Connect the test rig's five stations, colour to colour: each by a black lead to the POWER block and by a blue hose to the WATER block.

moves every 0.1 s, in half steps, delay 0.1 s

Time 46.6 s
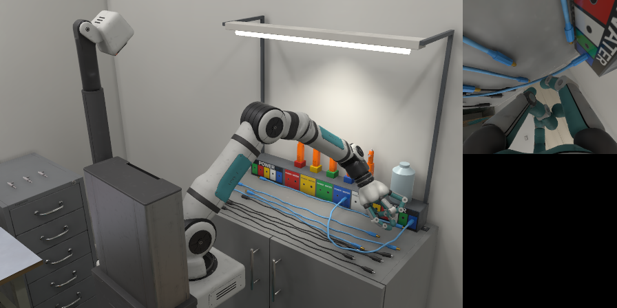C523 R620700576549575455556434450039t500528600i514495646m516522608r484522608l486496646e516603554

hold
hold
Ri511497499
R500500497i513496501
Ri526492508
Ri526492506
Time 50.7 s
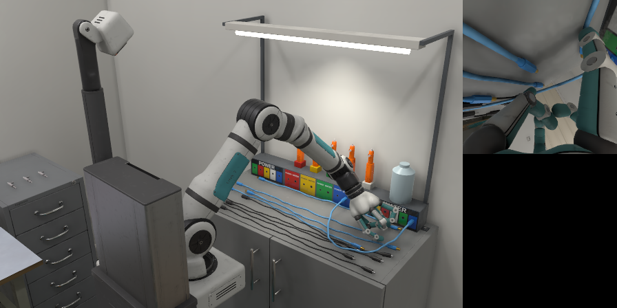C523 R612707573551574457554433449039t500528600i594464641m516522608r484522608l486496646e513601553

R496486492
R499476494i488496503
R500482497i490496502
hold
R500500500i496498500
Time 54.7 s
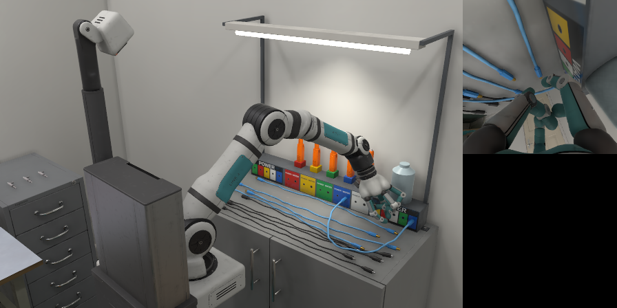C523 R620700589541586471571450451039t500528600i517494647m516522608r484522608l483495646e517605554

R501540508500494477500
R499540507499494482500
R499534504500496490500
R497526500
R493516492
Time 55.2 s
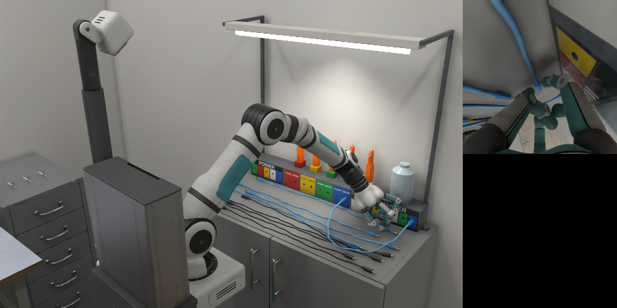C523 R621710591556579474565439455039t500528600i517494647m516522608r484522608l483495646e517606557

R489506486
R485502480l497498502
R484500482l495496503
R489492486l493495504
R495482493l492494504
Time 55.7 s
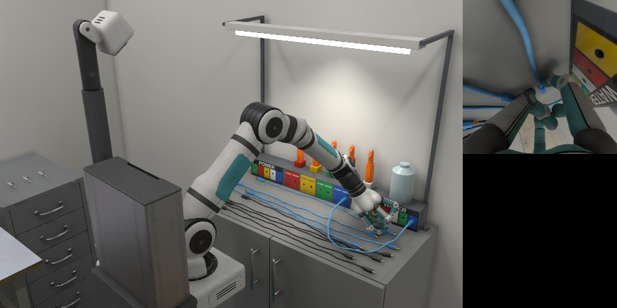C523 R618711587556579474565439455039t500528600i517494647m516522608r484522608l483495647e515603555

R496464505496504502500
R496450515493508505500l501501499
R496456520492510507500l504503497
R498466519491512505500l505504497
R497482513
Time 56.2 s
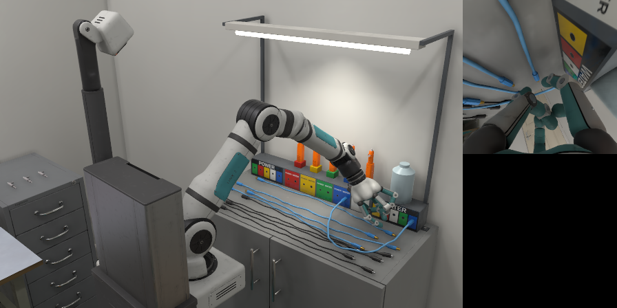C523 R617701589552579468564439454039t500528600i517494647m516522608r484522608l479492648e513603556

R497494503497502500500
hold
hold
R503524493500498500500
R508546486500496500500
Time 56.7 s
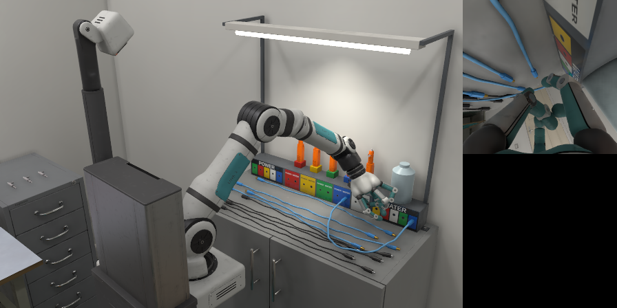C523 R616699591550579464564438454039t500528600i517494647m516522608r484522608l482494647e514604558

R508552486502496501500
R505544491502496501500
R502534494
R498522496
R490512490
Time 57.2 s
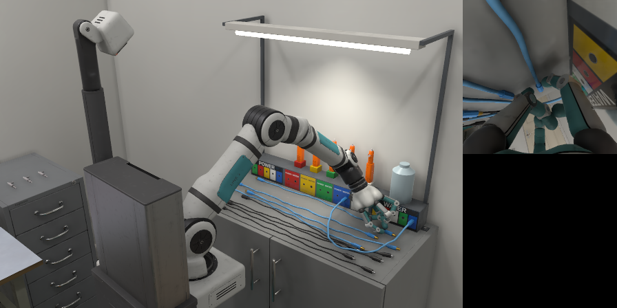C523 R618710589551579465566439456039t500528600i517494647m516522608r484522608l482494647e517608558

R485506483
R485502483i500497501l499498501
R489498486i499494501l498497502
R493484489i499493501l497496503
R498466496502502501500i499493500l497496503
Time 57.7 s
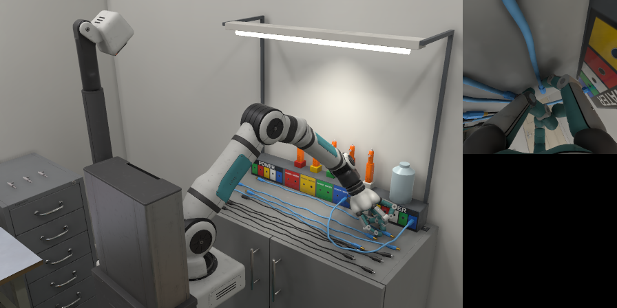C523 R616711586551579466566439456039t500528600i518495647m516522608r484522608l483495646e516605557

R503458503505510507500i500499500l499500500
R506460505510518513500i500503499l501502499
R508470506511518514500i501505500l502503498
R506480505508514512500
R502492501505508507500
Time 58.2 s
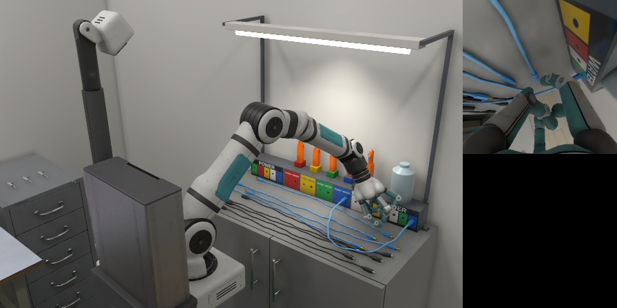C523 R616702586541585466565447445039t500528600i517492647m516522608r484522608l482493648e516604555

hold
hold
hold
Ri496502500l504501500
hold
hold
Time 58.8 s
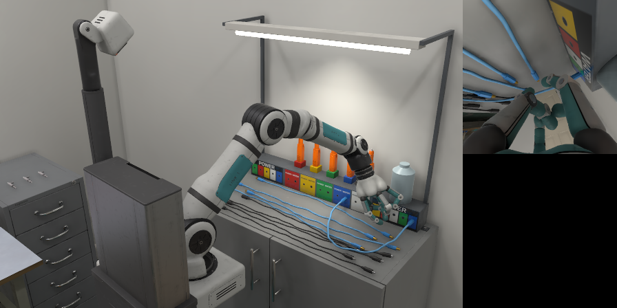C523 R616701587537587467564450442039t500528600i516495647m516522608r484522608l484495647e517605555

hold
hold
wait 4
R498522496500506500500
R498542493500510500500
R498548493500508500500
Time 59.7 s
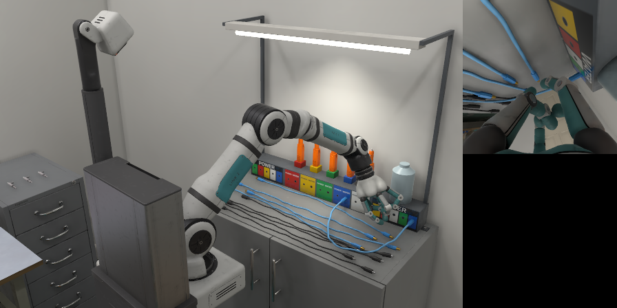C523 R616702586537587466563450441039t500528600i514496647m516522608r484522608l486495647e517606555

R498542496500506500500
R497534497
R498524499
R498514499i500499500
Ri500497500
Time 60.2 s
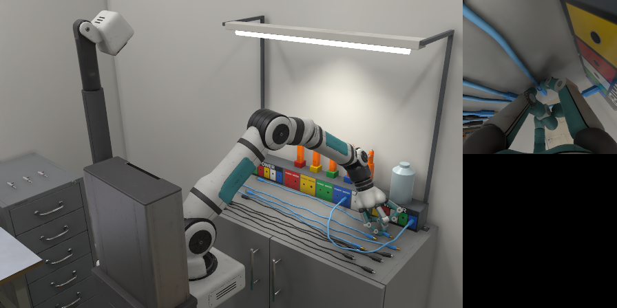C523 R616712586535587464560450438039t500528600i513497646m516522608r484522608l487497646e520610557

Ri501494501l499495501
Ri502491502l498493502
Ri489498497l511498497
Ri479504485l522504485
Ri480504486l520505486
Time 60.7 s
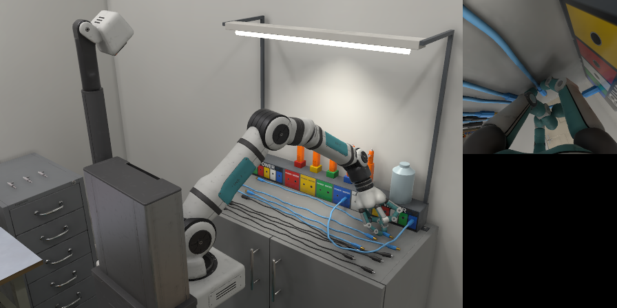C523 R616712586535586464560450438039t500528600i512497646m516522608r484522608l488497646e520610557

Ri485502489l514502489
Ri486499491l513499491
Ri487498492l513499492
Rl513499492
hold
Ri488498493l512500493
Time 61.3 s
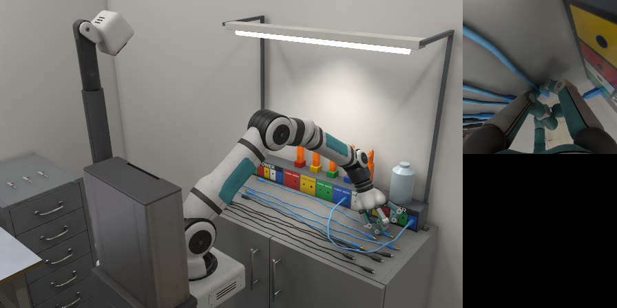C523 R616713586535587464560450438039t500528600i509500643m516522608r484522608l492500643e521610558

hold
hold
Ri479504483l521504484
Rl521504483
hold
Ri479501485l520501485
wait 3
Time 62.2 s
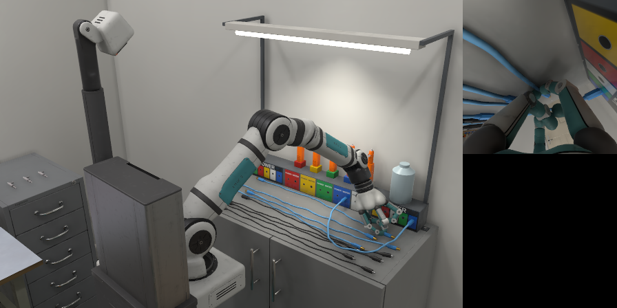C523 R616713586535587464560450438039t500528600i508502642m516522608r484522608l492502642e521610558

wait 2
R498478499
R498456496500494500500
R497458495500480500500
R496472492500464500500
R496480489500456500500
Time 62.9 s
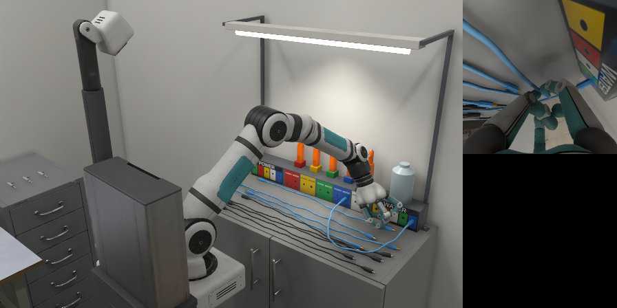C523 R616706585537587467565450442039t500528600i508502642m516522608r484522608l492502642e518606555

R496482486500454500500
R497488487500452500500
R500492487500452500500
R502498488502452501500
R503500490502452501500
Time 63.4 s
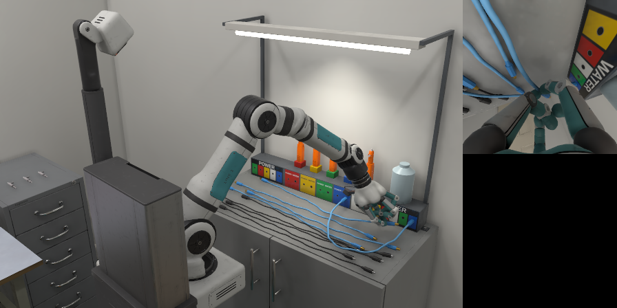C523 R616702583548586486583450476039t500528600i508502642m516522608r484522608l492502642e510596547

R504502488500452500500
R502502488500452500500
R503502490500456500500
R503502490500460500500
R502502491500460500500
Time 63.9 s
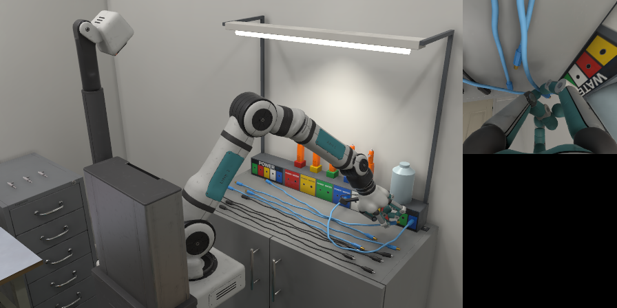C523 R617702581549587508585450515039t500528600i508502642m516522608r484522608l492502642e509593540

R503500493500460500500
R505502491500462500500
R505502491502462501500
R505502494502458501500
R513506503500460500500
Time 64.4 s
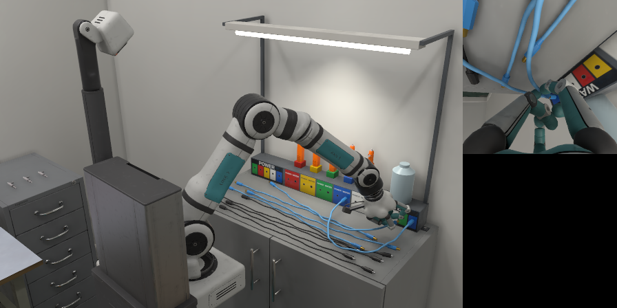C523 R618702579543587525575450544039t500528600i508502642m516522608r484522608l492502642e511593535

R526512516501464498500
R530516524501472498500
R528516525500482500500
R521512519
hold
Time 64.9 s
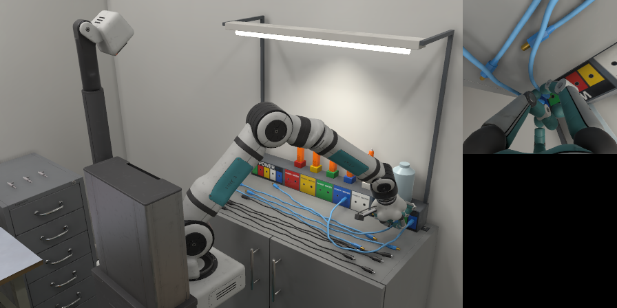C523 R624705584533587537559450564039t500528600i508502642m516522608r484522608l492502642e519599535

R500500500
hold
hold
R503500505496496502500
R507500511493494505500
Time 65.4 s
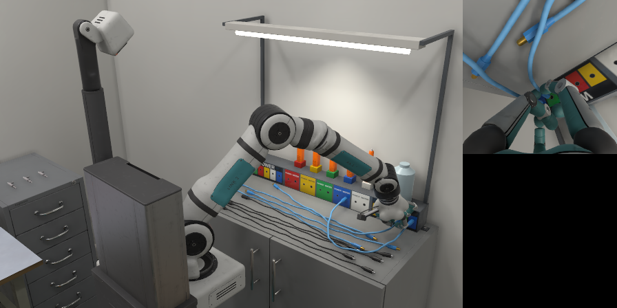C523 R625705585533587537558451565039t500528600i508502642m516522608r484522608l492502642e520600536

R507500511
R505500507499500502500
R505500504
R505500504
R506498502
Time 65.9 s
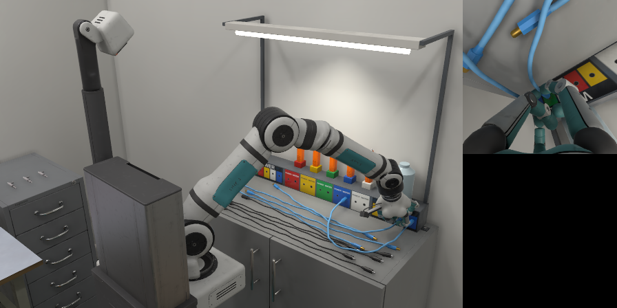C523 R628705587530589535558454567039t500528600i508502642m516522608r484522608l492502642e523603538

R506498502
hold
hold
hold
R505498504504500495500
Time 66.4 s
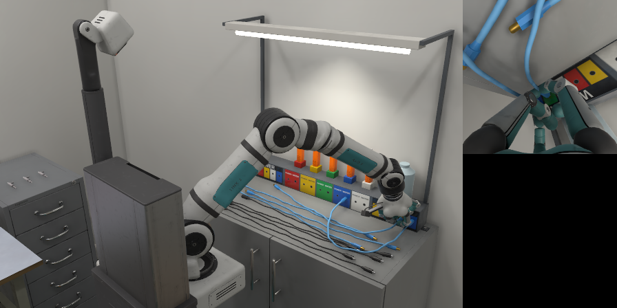C523 R628705588530589535558454567039t500528600i508500642m516522608r484522608l492500642e523603538

R509498508508500493500
R510496510509502492500
R511496512510502490500
R513494513510502490500
R514494514510502490500
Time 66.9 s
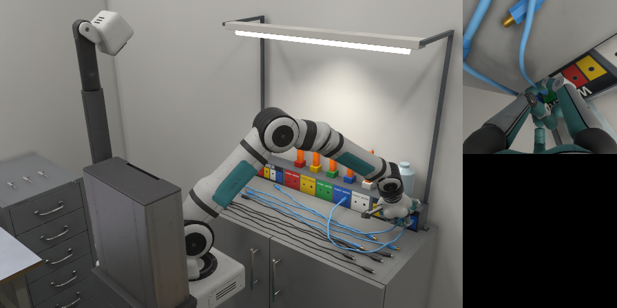C523 R630705589535584541556446563039t500528600i508493643m516522608r484522608l492494643e523603537

R515494517510500490500
R516492518508500491500
R518492522506500492500
R518492525505500494500
R521492525509500492500
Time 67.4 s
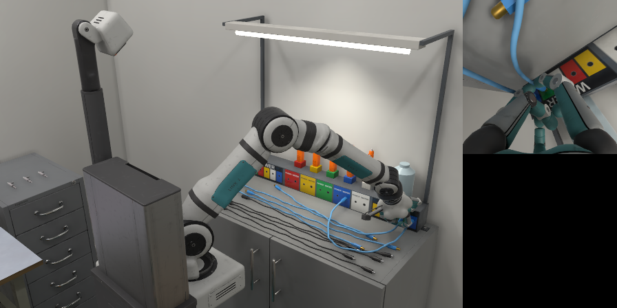C523 R631704590539580545554440560039t500528600i507485644m516522608r484522608l492486644e523602536

R521492528512500489500
R521496525510500490500
R520498524510500490500
hold
R518500522505500494500
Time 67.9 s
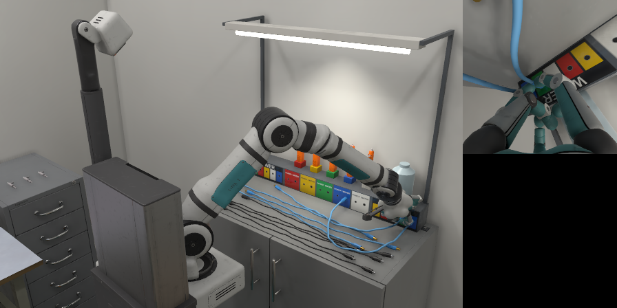C523 R633702592544575550550434556039t500528600i508485644m516522608r484522608l492485643e523602536

hold
hold
hold
R518502519505500494500
R510508510
R500514500
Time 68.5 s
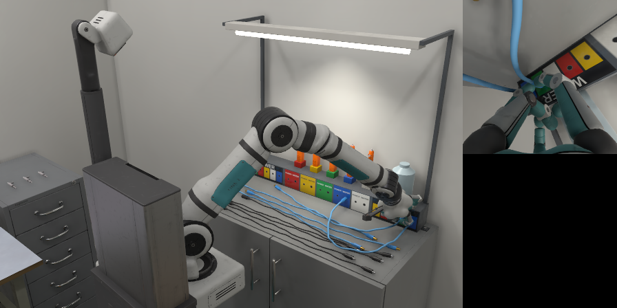C523 R633702592544574550549433556039t500528600i508484644m516522608r484522608l492485643e522602536

R492518494
R489516488
R492512491
hold
Ri479501485l521501485
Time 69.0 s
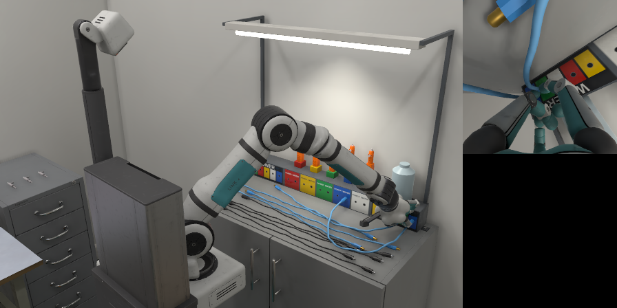C523 R630705590546573551548431555039t500528600i508501642m516522608r484522608l491501642e522601535

Rl521500485
Ri498499497l503499497
Ri511496500l489496500
hold
Ri511496500l489495500
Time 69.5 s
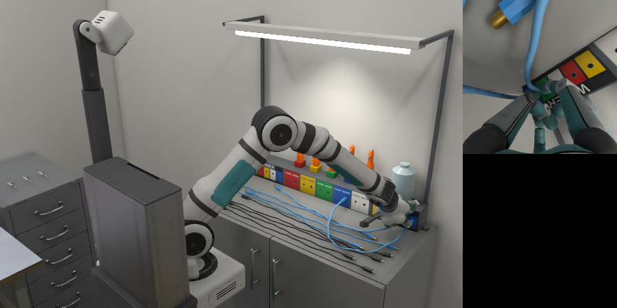C523 R630705589546573551548431555039t500528600i510501641m516522608r484522608l490502641e522601535

R500500497i504498503l491495505
Ri498499504l497496506
Ri493500502l502497504
Ri495499502l501496504
Rl498495505
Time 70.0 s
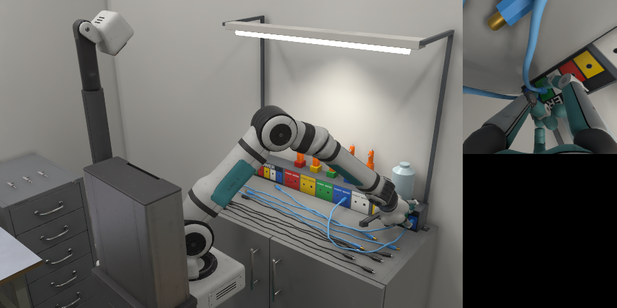C523 R630705590546573551548431555039t500528600i517496645m516522608r484522608l488500642e521601535

hold
hold
R492482494494500508500i499500500l498496502
R483462489486498514500
R458456495482490516500
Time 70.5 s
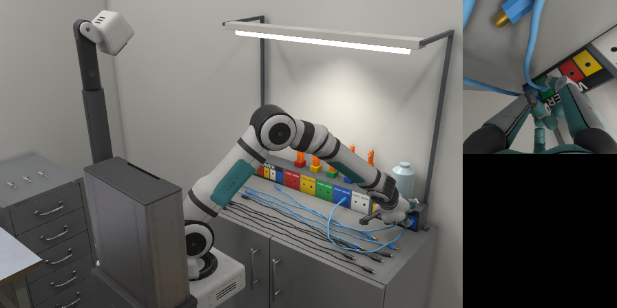C523 R629702589543576549550435557039t500528600i514496646m516522608r484522608l487497646e521600535

R430464508479480516500
R408472528480470512500
R394480548482462509500
R393490565489458504500
R398498575497456500500
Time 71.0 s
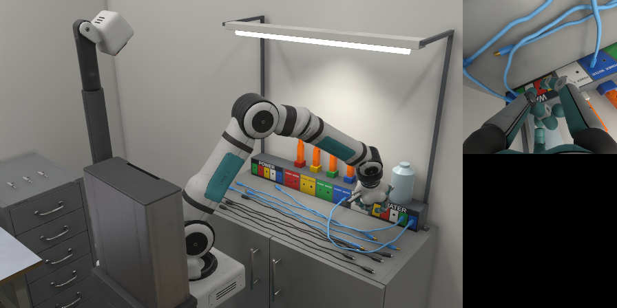C523 R606694596523588542539452579039t500528600i513496646m516522608r484522608l487496646e510592536

R400502579503456500500
R401502582503456500500
R402502583503456500500
R405500583504456498500
R405502580503454500500
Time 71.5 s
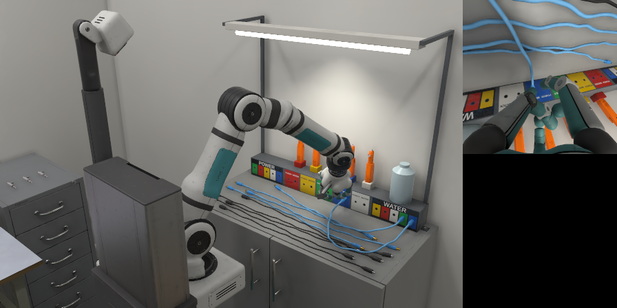C523 R579694619505587549503451587039t500528600i513496646m516522608r484522608l487496646e501589541

R405502580503456500500
R405502580504456501500
R403502581504456501500
R411504585503458500500
R420508587503460500500
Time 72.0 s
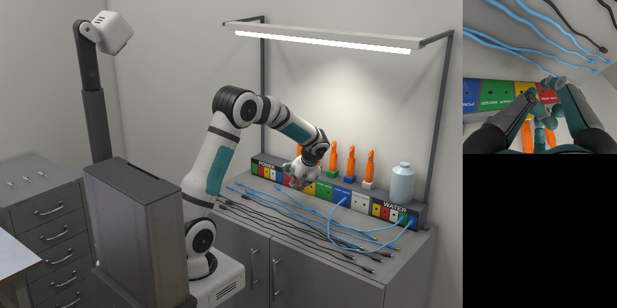C523 R551694642484586548466449579039t500528600i513496646m516522608r484522608l487496646e497590549

R441514583501464498500
R466520578501472498500
R481518562500482500500
R490514541500488500500
R496506520501494498500
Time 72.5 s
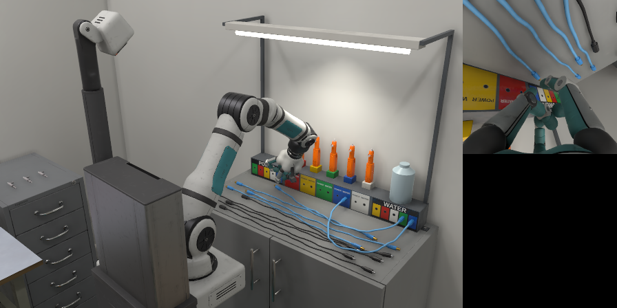C523 R539698663473587542446450568039t500528600i513496646m516522608r484522608l487496646e500599563

hold
hold
R500502497
hold
hold
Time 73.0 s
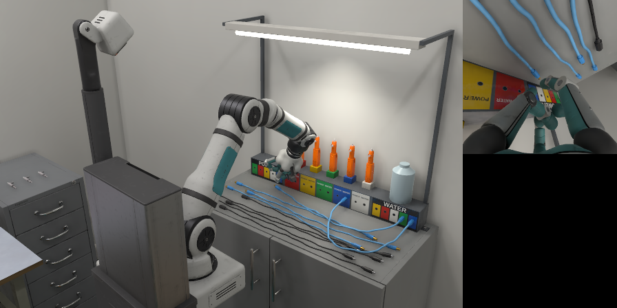C523 R539699664473586542444450566039t500528600i513496646m516522608r484522608l487496646e500600565

R500524503508502506500
R501548506514504511500
R502554504512504510500
R500546503509502508500
R500536500
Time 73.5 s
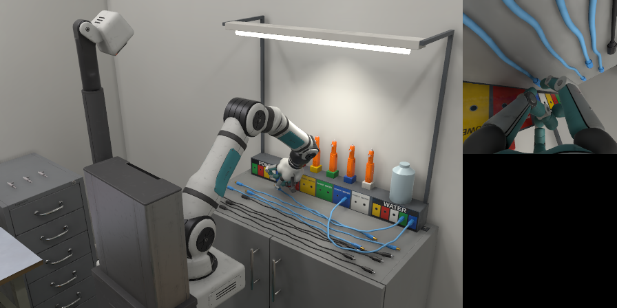C523 R539708666468581549450441563039t500528600i513496646m516522608r484522608l487496646e504604567

R500526497
R500514497
Ri501497502l500498501
Ri502494503l499496502
R498508499500500500500i503491504l499493502
Ri504488505l498491503
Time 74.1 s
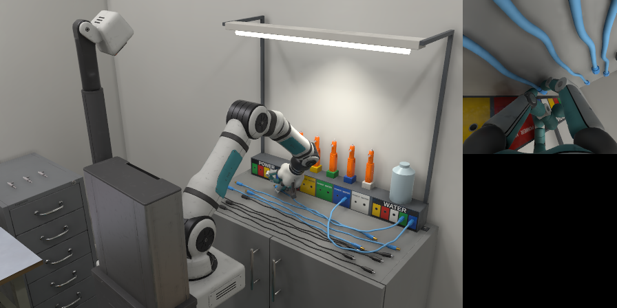C523 R539712666467580551450440563039t500528600i512499646m516522608r484522608l487498646e506606569

Ri490496498l510498498
R498510499i477503484l521504485
Ri478503484l520505485
Ri483502488l515502488
Ri485499490l515499491
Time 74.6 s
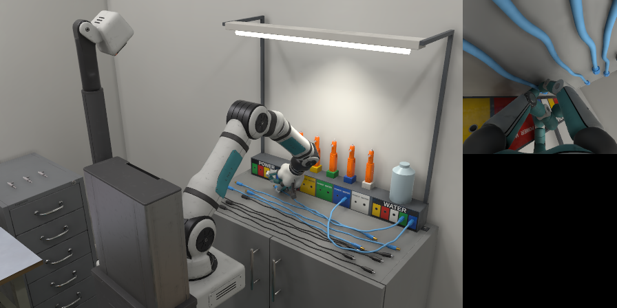C523 R539712666467580551450440562039t500528600i507499644m516522608r484522608l491499644e506606569

Ri486498491l514498492
Ri487498492
hold
hold
hold
Ri482504485l520505484
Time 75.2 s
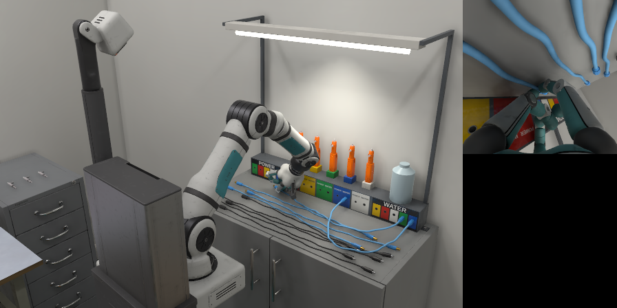C523 R539712666468580551450440562039t500528600i508499644m516522608r484522608l490499644e506606569

Ri481504485l521505483
Rl521505484
Ri481501487l520502486
Rl520501486
Ri482500487l520500486
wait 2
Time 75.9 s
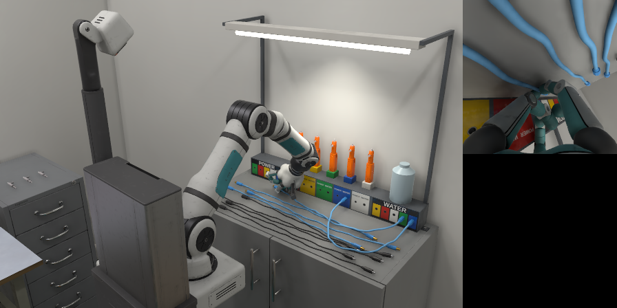C523 R539713666468580551450440562039t500528600i507502643m516522608r484522608l491501643e506606569

hold
R498486499
R498472499
R498470499
R500476497
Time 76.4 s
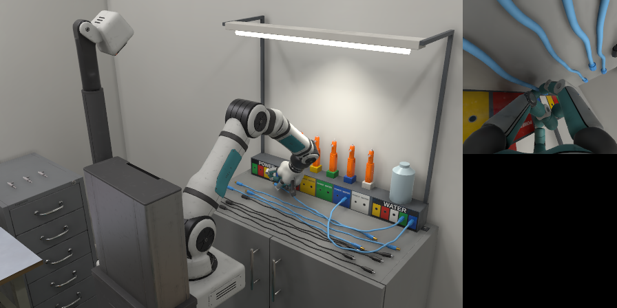C523 R539709666468580551450440563039t500528600i508501643m516522608r484522608l491501643e505605568

R500486497
hold
hold
R499494489500510500500
R496484476500522500500
